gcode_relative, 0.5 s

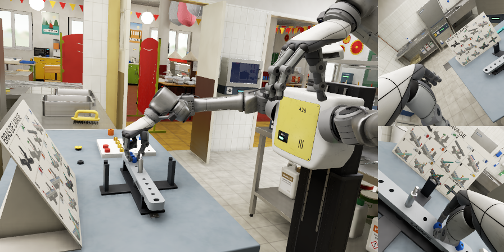R 732 -90 76, 1 0 -100, 99 11 1, 4, tips 16 36 134, 17 64 134, 7 48 68, -11 47 60. L 537 439 386, 0 0 -100, -100 0 0, 104, tips 9 10 133, 25 -112 135, 7 -113 135, -11 -113 131. Base. Camera 964 911 440, -39 -89 -23, -92 38 9

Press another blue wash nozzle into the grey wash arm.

T1 G91 G1 X0.7 Y0.1 Z4.5 A0.0 B0.0 C0.0 S0.0
T1 M100 (thumb) 0.0 -0.1 -0.9
T2 G91 G1 X0.8 Y0.0 Z-0.4
